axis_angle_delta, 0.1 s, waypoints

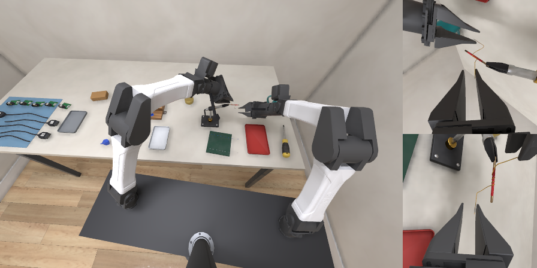R 533 -112 917, 43 58 -69, 81 9 58, 19. L 522 -48 987, 50 -64 -58, 1 68 -74, 16. Camera 21 10 1491, 51 8 -85, 15 -99 0

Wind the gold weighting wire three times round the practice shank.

right position: -1.2 -6.7 2.0; rotation: 0.59 -0.81 0.08 0.4
left position: -3.8 3.8 2.9; rotation: 0.68 0.71 0.17 1.4
